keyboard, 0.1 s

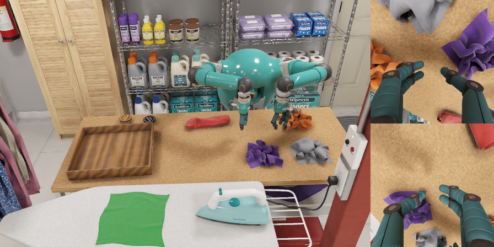R 241 993 1355, 0 100 1, 27 -1 96, 26, tips 0 -22 146, 12 21 147, -12 22 147. L 425 993 1341, 1 100 1, -78 1 -62, 33, tips 0 25 145, 12 -24 147, -12 -24 147. Base. Camera 1102, -3 58 81, 100 5 0

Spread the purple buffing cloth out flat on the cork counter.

R> d3 f3 s4 e1 L> a2 f3 s5 e3
